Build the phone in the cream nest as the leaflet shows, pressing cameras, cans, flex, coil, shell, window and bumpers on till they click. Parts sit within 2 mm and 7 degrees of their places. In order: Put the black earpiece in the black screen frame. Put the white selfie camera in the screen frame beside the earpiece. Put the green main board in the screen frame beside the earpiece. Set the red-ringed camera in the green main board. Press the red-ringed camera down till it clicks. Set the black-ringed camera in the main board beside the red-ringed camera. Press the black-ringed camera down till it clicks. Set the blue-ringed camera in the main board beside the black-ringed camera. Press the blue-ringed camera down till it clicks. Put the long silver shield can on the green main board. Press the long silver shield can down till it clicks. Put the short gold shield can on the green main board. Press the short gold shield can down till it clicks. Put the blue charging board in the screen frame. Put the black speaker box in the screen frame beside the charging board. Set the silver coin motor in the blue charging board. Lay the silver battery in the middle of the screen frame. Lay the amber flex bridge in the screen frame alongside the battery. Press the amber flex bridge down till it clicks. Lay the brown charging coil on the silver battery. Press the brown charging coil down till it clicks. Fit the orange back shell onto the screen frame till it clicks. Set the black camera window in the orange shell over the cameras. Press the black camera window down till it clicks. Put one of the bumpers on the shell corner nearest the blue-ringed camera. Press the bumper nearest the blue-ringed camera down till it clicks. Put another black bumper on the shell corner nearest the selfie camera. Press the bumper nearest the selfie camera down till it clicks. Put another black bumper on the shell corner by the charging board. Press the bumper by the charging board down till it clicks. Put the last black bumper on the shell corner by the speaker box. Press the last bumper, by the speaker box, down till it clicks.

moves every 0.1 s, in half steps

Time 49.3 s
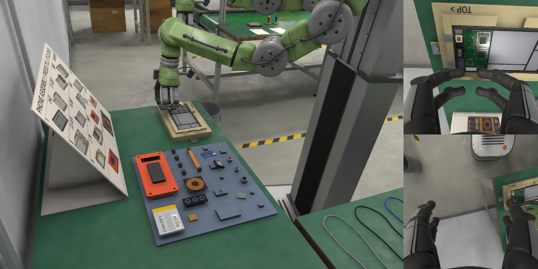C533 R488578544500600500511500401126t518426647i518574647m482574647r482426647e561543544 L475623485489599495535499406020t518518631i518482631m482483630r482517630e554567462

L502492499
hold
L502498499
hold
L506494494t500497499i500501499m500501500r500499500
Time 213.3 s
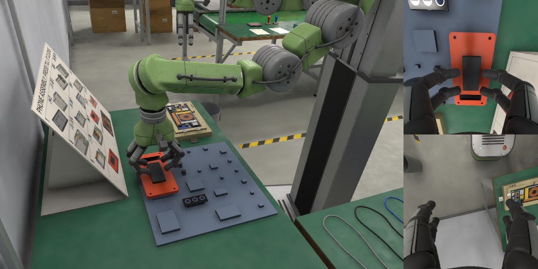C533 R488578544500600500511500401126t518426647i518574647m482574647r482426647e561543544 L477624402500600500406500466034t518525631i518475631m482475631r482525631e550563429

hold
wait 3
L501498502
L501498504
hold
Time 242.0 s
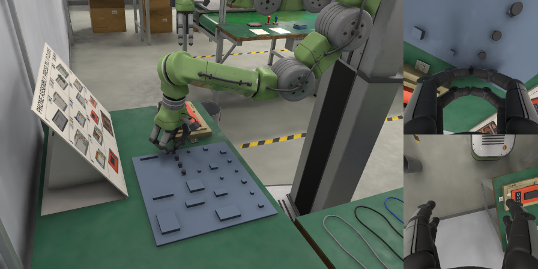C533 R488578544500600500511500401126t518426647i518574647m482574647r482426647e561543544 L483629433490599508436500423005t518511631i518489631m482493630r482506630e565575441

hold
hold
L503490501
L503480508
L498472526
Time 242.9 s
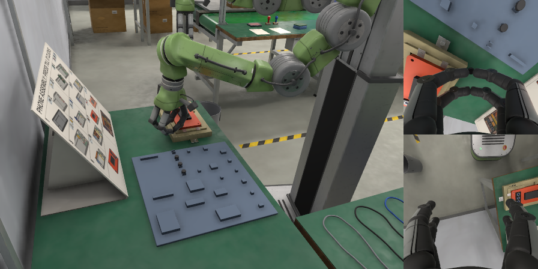C533 R488578544500600500511500401126t518426647i518574647m482574647r482426647e561543544 L481621448490599507436500423005t518510631i518489631m482493630r482506630e563574445

L486482600
L487486602
L489490601
L488492599
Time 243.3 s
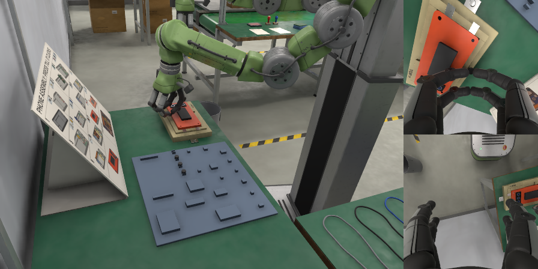C533 R488578544500600500511500401126t518426647i518574647m482574647r482426647e561543544 L477619469491599507436500423005t518510631i518489631m482493630r482506630e559572452

L489496597502502499500
L489498591
L492502581
L493506566
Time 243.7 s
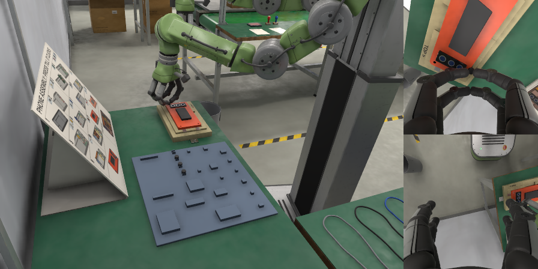C533 R488578544500600500511500401126t518426647i518574647m482574647r482426647e561543544 L475619486491599508436500424005t518510631i518489631m482493630r482506630e554568459

L495510553
L499512532
L500512517
L502508506501500502500
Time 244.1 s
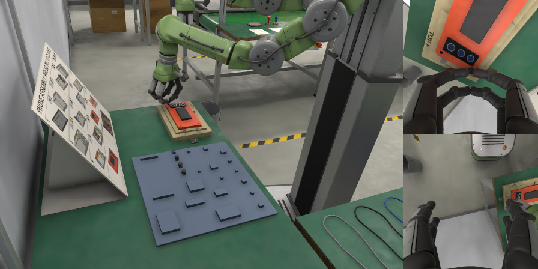C533 R488578544500600500511500401126t518426647i518574647m482574647r482426647e561543544 L474622494491599508436500424005t518510631i518489631m482493630r482506630e552567463

hold
L502498499
hold
hold
L501502497
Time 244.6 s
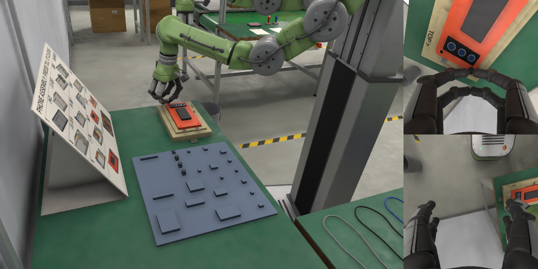C533 R488578544500600500511500401126t518426647i518574647m482574647r482426647e561543544 L474622494491599508436500424005t518510631i518489631m482493630r482506630e552567463

L501504497
L502504499
L502502499
L504502499
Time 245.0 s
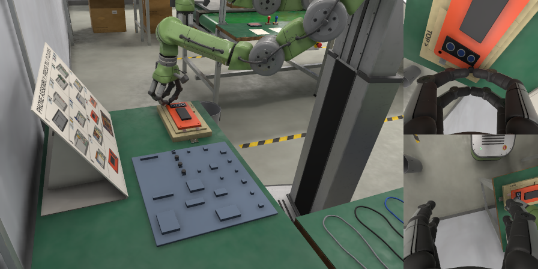C533 R488578544500600500511500401126t518426647i518574647m482574647r482426647e561543544 L474623494491599508436500424005t518510631i518489631m482493630r482506630e552567463

hold
hold
Lt500498499i500502500m500501500r500499500
Lt500499500i500501500m500501500r500499500
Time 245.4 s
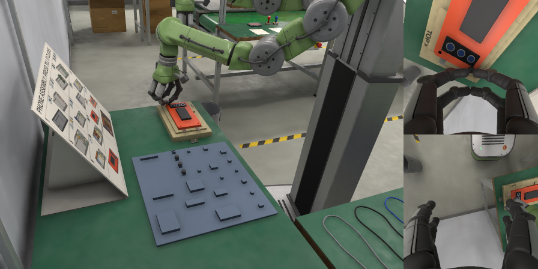C533 R488578544500600500511500401126t518426647i518574647m482574647r482426647e561543544 L474623494491599508436500424005t518510631i518489632m482493630r482507630e552567463

Lt500501500i500499500m500499500r500501500
Lt500502500i500498500m500498500r500502500
Lt500503500i500497500m500497500r500503500
Lt500503500m500496500r500503500
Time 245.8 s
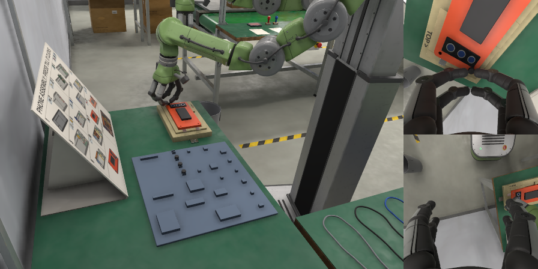C533 R488578544500600500511500401126t518426647i518574647m482574647r482426647e561543544 L474623494491599508436500424010t518513632i518487632m482491630r482509631e552567463

Lt500501499i500499499r500504500
hold
L501496497497500499500m500498500
L501494497m500499500
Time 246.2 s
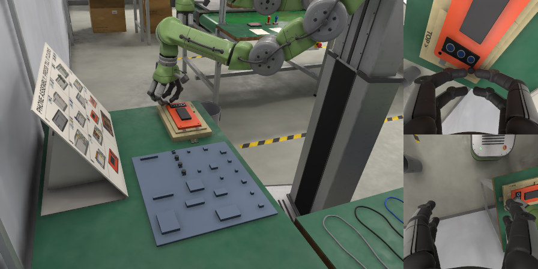C533 R488578544500600500511500401126t518426647i518574647m482574647r482426647e561543544 L474623494491599507436499423011t518513631i518487631m482488630r482512631e552567463

L500494500495500493500
L500496500489500487500t500499500
L500496500489500487500
hold
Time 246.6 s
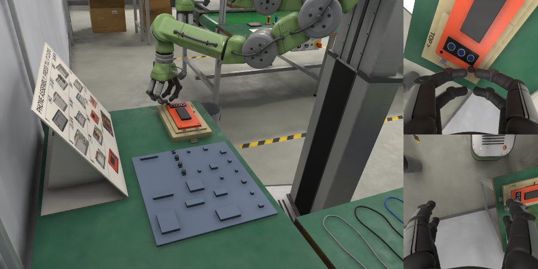C533 R488578544500600500511500401126t518426647i518574647m482574647r482426647e561543544 L474623494498600502436500424010t518513631i518487631m482487630r482512631e547563466

hold
L502498499500500500500
hold
hold
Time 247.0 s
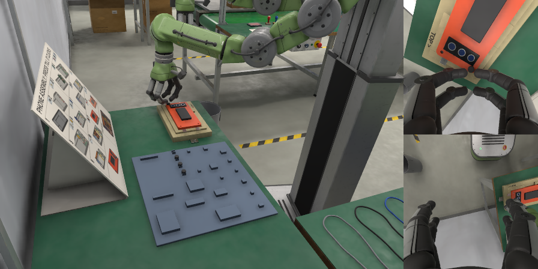C533 R488578544500600500511500401126t518426647i518574647m482574647r482426647e561543544 L474623494499600501436500423010t518513631i518487631m482487630r482512631e547562466

L501500497t500495500i500505500m500505500r500495500
L501502497
Lt500496500i500505500m500505500r500495500
L504504499t500496500i500505500m500505500r500495500
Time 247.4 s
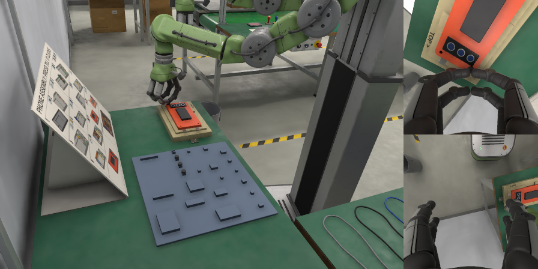C533 R488579544500600500511500401126t518426647i518574647m482574647r482426647e561543544 L474623494499600501436500423000t518507631i518492631m482492631r482507631e547562466

L506508498t500496500i500505500m500504500
L506512498t500499499i500503498m500503498r500497498
L508518497t500497497i500507496m500507495r500492495
L509524495t500494496i500511494m500511493r500489493
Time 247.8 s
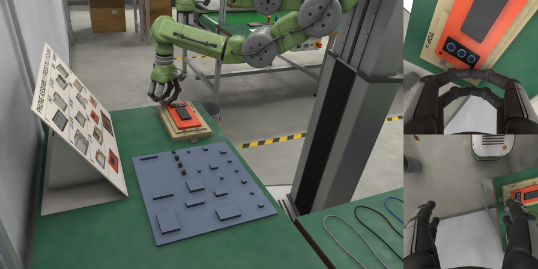C533 R489578544500600500511500401126t518426647i518574647m482574647r482426647e561543544 L474624494499600501436500423000t518506629i518493629m482494630r482506631e547563466

L509526495r500489493
L509524495499500498500
hold
L508522493
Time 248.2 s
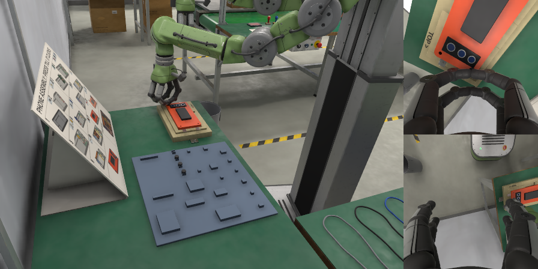C533 R489578544500600500511500401126t518426647i518574647m482574647r482426647e561543544 L474625494499600500436500423000t518506628i518494628m482494630r482505630e546562466

L505508496
L503494497503500501500
L501482497510500511500
L501472497519500523500
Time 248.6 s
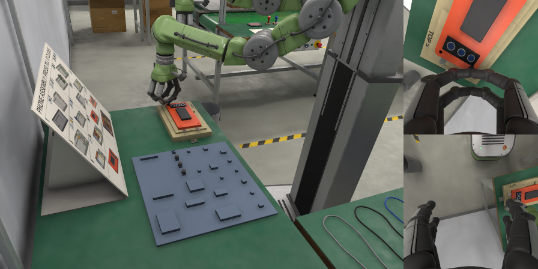C533 R488579544500600500511500401126t518426647i518574647m482574647r482426647e561543544 L473623495495600505436500423000t518506630i518495630m482494630r482505630e548564465

L501468497523500528500
L502472499522500526500
L501482502516500516500
L500492500506500506500
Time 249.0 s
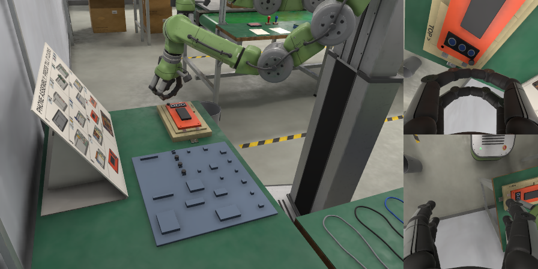C533 R489578544500600500511500401126t518426647i518574647m482574647r482426647e561543544 L473618495480596517436500423000t518506630i518495630m482494630r482505630e558571460

hold
hold
L505494490500502500500t500496498i500507496m500508496r500492496
L510488473500506500500t500499498i500503497m500503497r500497497
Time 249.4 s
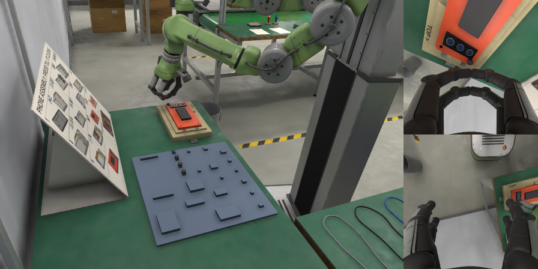C533 R488579544500600500511500401126t518426647i518574647m482574647r482426647e561543544 L473618494480596517435500424000t518506630i518495630m482494630r482505630e558571460

L513490453499510498500t500505500i500496499m500496499r500504499
L514494438497514497500t500508501i500491501m500491501r500509500
L517500420497516497500t500507501
L518502405496520495500
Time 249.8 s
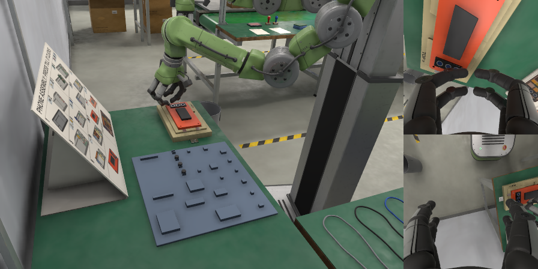C533 R488578544500600500511500401126t518426647i518574647m482574647r482426647e561543544 L476616482483597517429500430009t518513630i518488630m482488630r482512630e560572455

L521506397494522496500
L523508397494522496500
L523510397494522496500
L523512395494522496500t500499500e504506469
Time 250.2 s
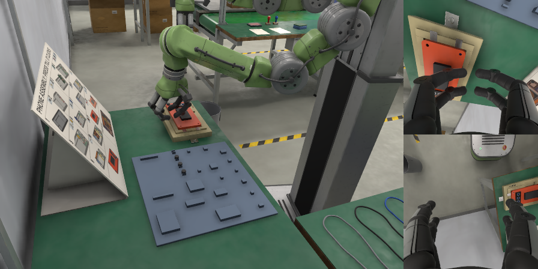C533 R488578544500600500511500401126t518426647i518574647m482574647r482426647e561543544 L480618461488598517418500442013t518515630i518486631m482486631r482515631e563573448

L521514395492522496500i500501500m500501500r500499500e504504469
L521516397492522496500e503502472
L520516404492522496500e501498472
L519516415494520496500e500498475
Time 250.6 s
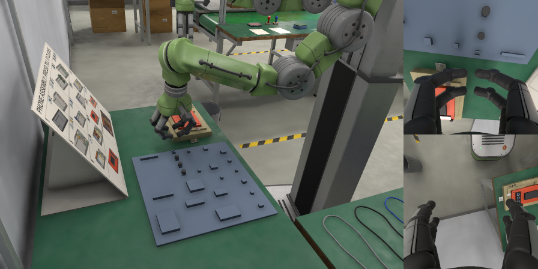C533 R488578544500600500511500401126t518426647i518574647m482574647r482426647e561543544 L485622438494599514409500458011t518514630i518487631m482486631r482514630e564574441

L516514429495516498500e497498480
L514516442496512499500
L510516461496508499500
L507514477
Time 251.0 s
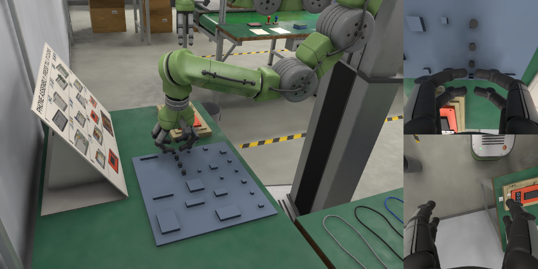C533 R488578544500600500511500401126t518426647i518574647m482574647r482426647e561543544 L487625427496599512406500465011t518514630i518487631m482486631r482514630e565574438

L503508490497502499500
hold
hold
L503498501
hold
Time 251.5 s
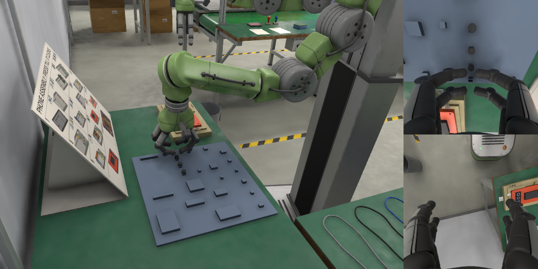C533 R488578544500600500511500401126t518426647i518574647m482574647r482426647e561543544 L488626426496599512406500466011t518514630i518487631m482486631r482514630e564574438

L503504501
L502510499
L502510499
L501508502501500502500
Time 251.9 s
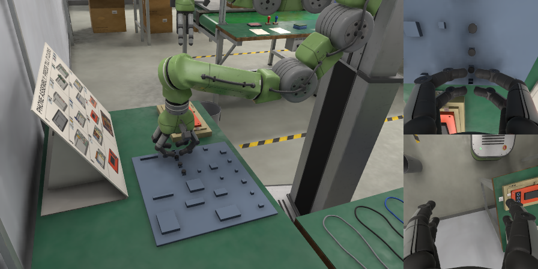C533 R488578544500600500511500401126t518426647i518574647m482574647r482426647e561543544 L488628426496599511406500466011t518514630i518487631m482486631r482514630e565574438

L501506502
hold
hold
hold
Lt500495500i500505500m500505500r500495500
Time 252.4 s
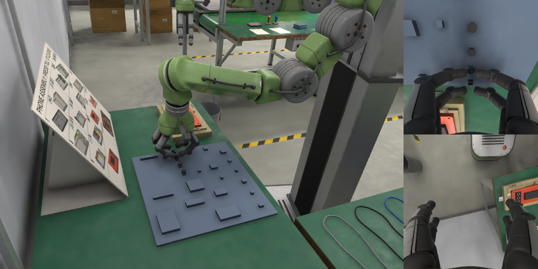C533 R488578544500600500511500401126t518426647i518574647m482574647r482426647e561543544 L488629426495599512406500466011t518514630i518487631m482486631r482514630e565575438

hold
Lt500496500i500505500m500505500r500495500
Lt500501500i500501499m500505500r500495500
Lm500505500r500495500
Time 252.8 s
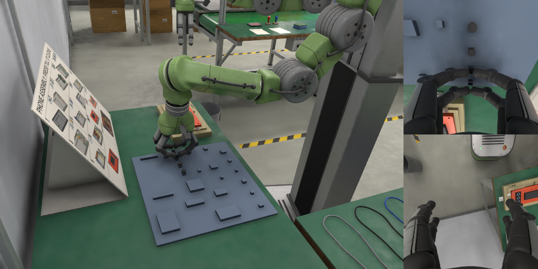C533 R488578544500600500511500401126t518426647i518574647m482574647r482426647e561543544 L488629426495599512406500466005t518511631i518489632m482492631r482508631e565575438

Lt500498498i500504497m500502498r500498498
L502500499r500499498
Lt500497499i500505498m500502498
hold
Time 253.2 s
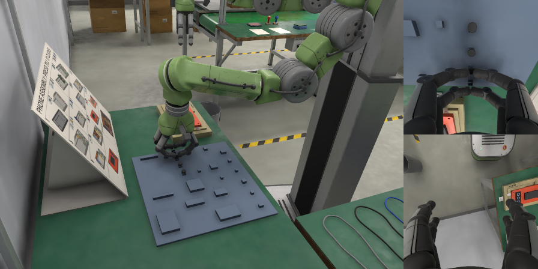C533 R488578544500600500511500401126t518426647i518574647m482574647r482426647e561543544 L488629426495599512406500466006t518511631i518490631m482493630r482507630e565575438

hold
L503488503
L503478508
L502472525
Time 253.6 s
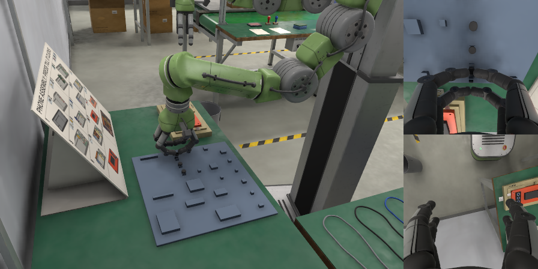C533 R488578544500600500511500401126t518426647i518574647m482574647r482426647e561543544 L488627427495599512406500465005t518511631i518490631m482494630r482507630e565575438

L504470547
L503470571
L505474587
L504480598
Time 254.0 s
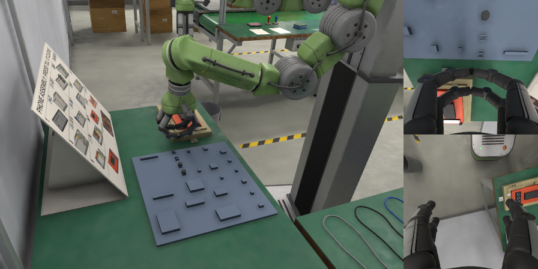C533 R488578544500600500511500401126t518426647i518574647m482574647r482426647e561543544 L488621442495599511406499466005t518511631i518490631m482494630r482507630e566575442

L506484602
L505486604
L506488604
L505490604
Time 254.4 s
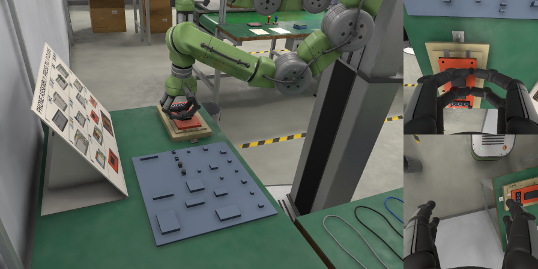C533 R488578544500600500511500401126t518426647i518574647m482574647r482426647e561543544 L489618464495599511406500466005t518511631i518490631m482494630r482507630e566575449

L506494604
L506496602
L505498600
L505502594
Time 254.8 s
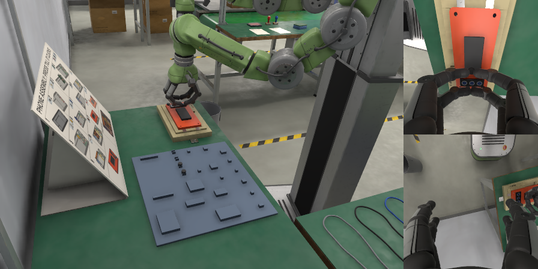C533 R488578544500600500511500401126t518426647i518574647m482574647r482426647e561543544 L489618485496599511406500466005t518511631i518490631m482494630r482507630e564574456

L504504585
L505510568
L504512554
L506516534
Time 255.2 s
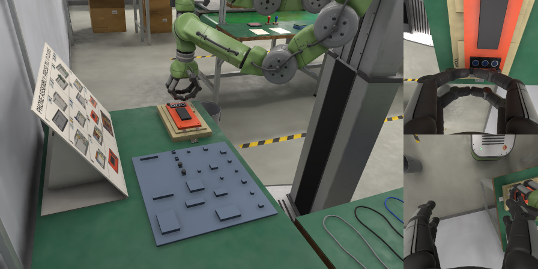C533 R488578544500600500511500401126t518426647i518574647m482574647r482426647e561543544 L490620499496599511406500466005t518511631i518490631m482494630r482507630e562572462

L502514518
hold
L502502499
hold
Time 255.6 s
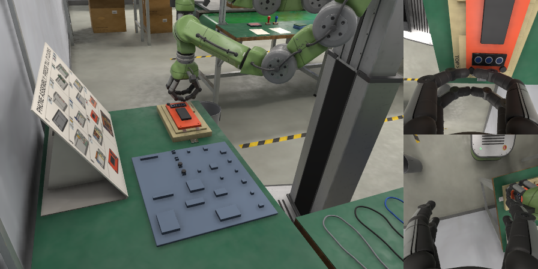C533 R488578544500600500511500401126t518426647i518574647m482574647r482426647e561543544 L490622501496599511406500466005t518511631i518490631m482494630r482507630e562572462

hold
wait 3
L503498497
hold
hold
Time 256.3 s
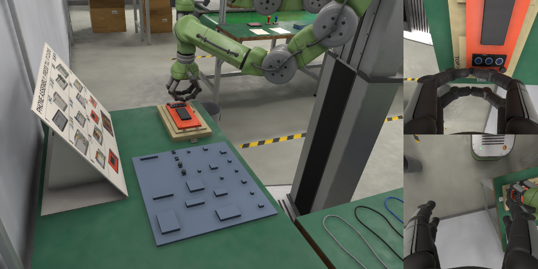C533 R488578544500600500511500401126t518426647i518574647m482574647r482426647e561543544 L490622500495599512406500466005t518511631i518490631m482494630r482507630e562573462

hold
L502502499
L502506499500502500500
L502506499
hold
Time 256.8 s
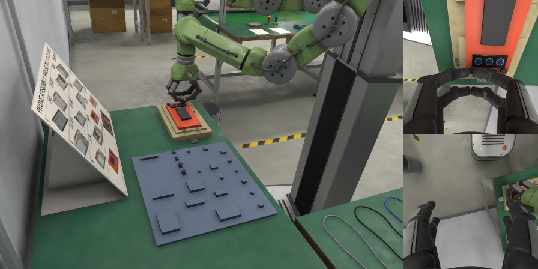C533 R488578544500600500511500401126t518426647i518574647m482574647r482426647e561543544 L490623500496599512406500466005t518511631i518490631m482494630r482507630e562573462

L502500499
L502500499
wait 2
Lt500498499i500502499m500501500r500499500
Lt500500501i500501500m500501500r500499500
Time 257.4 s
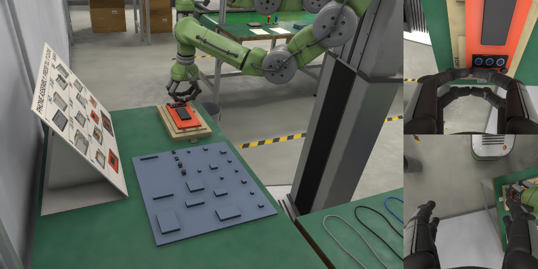C533 R488578544500600500511500401126t518426647i518574647m482574647r482426647e561543544 L490623501496599512406500466005t518511631i518490631m482493630r482507630e562573462

Lt500501500i500499500m500499500r500501500
Lt500502500i500498500m500498500r500502500
Lt500503500i500497500m500497500r500503500
Lt500501500m500495500r500504500
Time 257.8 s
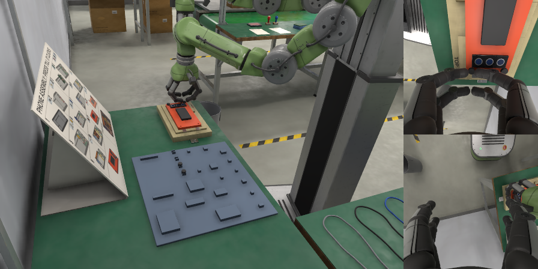C533 R488578544500600500511500401126t518426647i518574647m482574647r482426647e561543544 L490624501496599512406500466010t518514632i518488631m482491630r482510630e562573462

Lt500500499
hold
L502496499
L502490499r500501500
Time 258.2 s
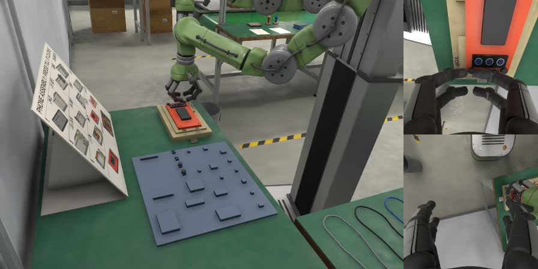C533 R488578544500600500511500401126t518426647i518574647m482574647r482426647e561543544 L490623501496599512406500466010t518513631i518487631m482488630r482512630e562573462

L502488499493500498500
L500488500485498495500i500500499
L498494501483498493500
L500504500488500496500
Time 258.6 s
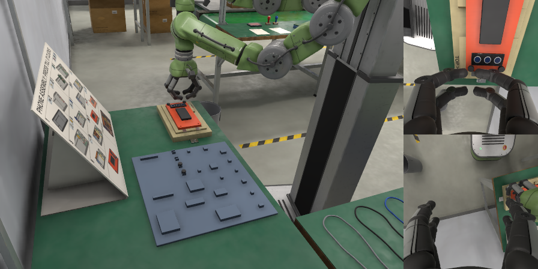C533 R488578544500600500511500401126t518426647i518574647m482574647r482426647e561543544 L489622501499600503406500466010t518513631i518487630m482488630r482513630e559570465

L502508499493500498500
L504504499
hold
hold
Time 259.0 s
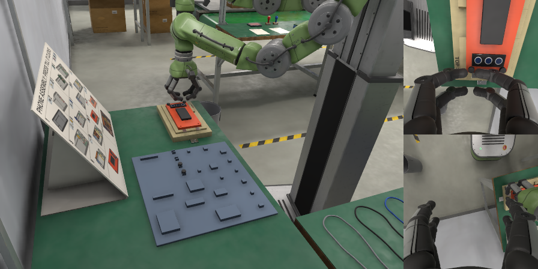C533 R488578544500600500511500401126t518426647i518574647m482574647r482426647e561543544 L490623501500600501406500466010t518513631i518487630m482488630r482513630e559570466

hold
L501502497t500495500i500505500m500505500r500496500
hold
L501502497t500495500i500505500m500505500r500495500
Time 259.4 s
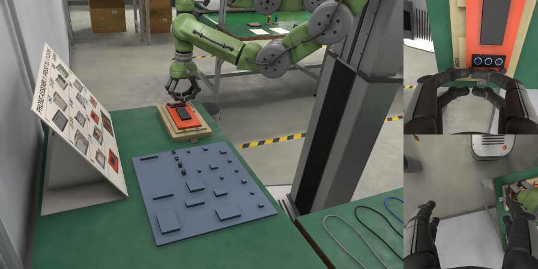C533 R488578544500600500511500401126t518426647i518574647m482574647r482426647e561543544 L490623500500600501406500466002t518509631i518491630m482492631r482510630e559570466

L502504499t500496500i500505500m500505500r500495500
L504508499t500496500i500504500r500495500
L506512498t500500499i500502499m500502499r500499499
L507518495t500497498i500506497m500506496r500494497
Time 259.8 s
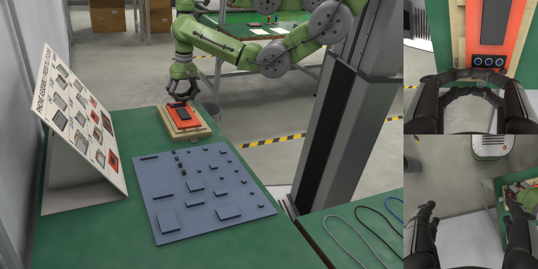C533 R488578544500600500511500401126t518426647i518574647m482574647r482426647e561543544 L490624500499600501406499465000t518507630i518493630m482494631r482507631e559570466

L509526495t500495497i500510495m500510494r500491494
L509526495t500493497i500511495m500511493r500489494
L509524495t500494498i500510496r500490494
Lm500510494
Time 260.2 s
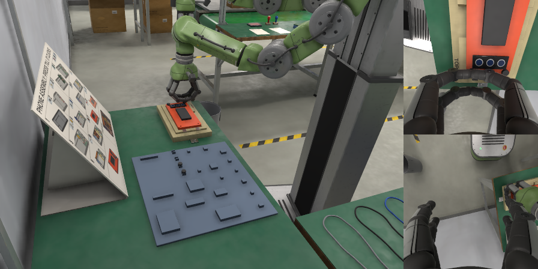C533 R489578544500600500511500401126t518426647i518574647m482574647r482426647e560543544 L490625500498600500406499465000t518506627i518494627m482495630r482506630e559570466

hold
L503508497
L501492497504502499500
L499482498514502504500
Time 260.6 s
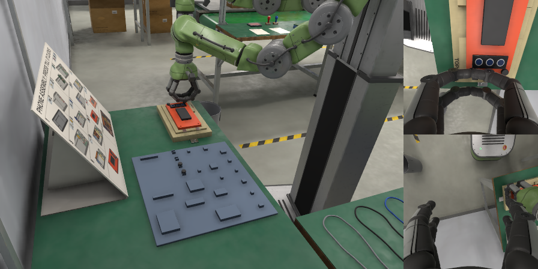C533 R488579544500600500511500401126t518426647i518574647m482574647r482426647e560543544 L490624500499600501406500466000t518506629i518495629m482495630r482506630e559570466

L499472498527500510500
L502468499534500513500
L504470501534500512500
L503482501522500507500
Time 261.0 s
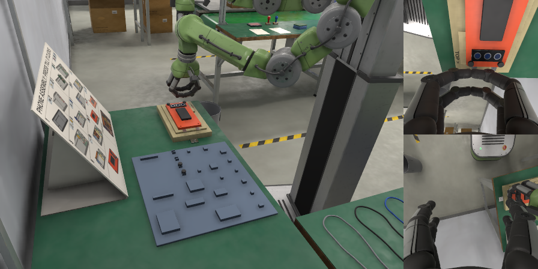C533 R488578544500600500511500401126t518426647i518574647m482574647r482426647e561543544 L489619501492597521406499466000t518506630i518495629m482495630r482506630e565574460

hold
hold
Lt500496498i500507497m500508496r500492496
Lt500500499i500501500m500502499r500498499
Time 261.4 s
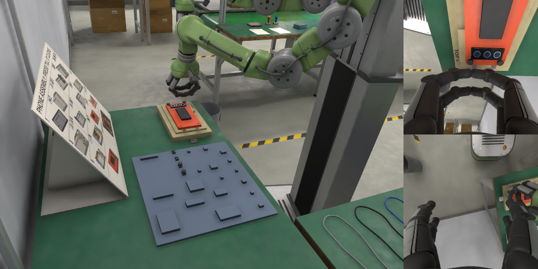C533 R488579544500600500511500401126t518426647i518574647m482574647r482426647e561543544 L489618502491596525406500466000t518506630i518495630m482495630r482506630e565575459

Lt500500499i500501499
L504496492t500501500i500500499m500501499r500499499
L504492482t500503500i500497499m500497499r500503499
L502490463500496500500t500506501i500493501m500493500r500507500
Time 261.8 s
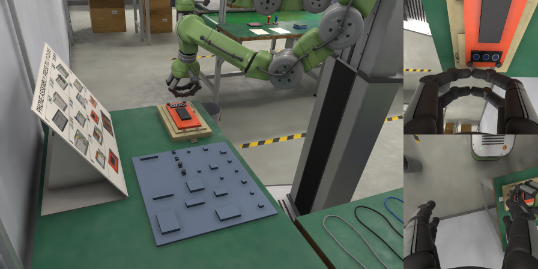C533 R488578544500600500511500401126t518426647i518574647m482574647r482426647e561543544 L489617499490596525406499466001t518509630i518493629m482493630r482508630e566575458

L500490445497494499500t500506500i500492501m500492500r500507500
L502494425496494499500r500505501
L502500408495492498500t500502500
L502502398495490498500i500499500m500499500
